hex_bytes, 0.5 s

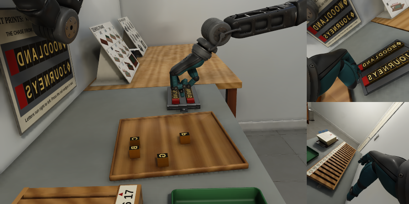R -265 -5 377, 0 100 0, -5 0 -100, 96, tips 15 -12 123, 21 106 124, 4 106 125, -13 107 122. L 78 282 813, 1 100 1, 100 -1 -4, 0, tips 21 -44 80, 17 -49 125, 6 -44 74, -10 -40 66. Camera 1213, -3 35 94, 100 8 0

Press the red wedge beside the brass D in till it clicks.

8007FF80080080080000080080080080080080080080080080080080080371F819800800800FEE80080080080981E7F9800800800800800800
